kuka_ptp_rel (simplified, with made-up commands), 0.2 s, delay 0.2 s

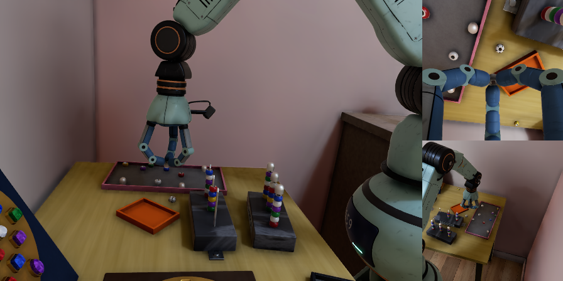R joints 3 28 104 7 40 -98, 472 -8 901, -1 7 -100, 1 100 7, 10, tips 0 -13 133, 12 7 133, -11 6 133. Torso joints 271. Base. Camera 344 600 1150, 6 -95 -29, -99 -9 9

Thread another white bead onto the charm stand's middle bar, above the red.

PTP_REL {A1 -4.11, A2 -5.42, A3 5.80, A4 -2.94, A5 -0.87, A6 11.59}
GRIP(5.9)
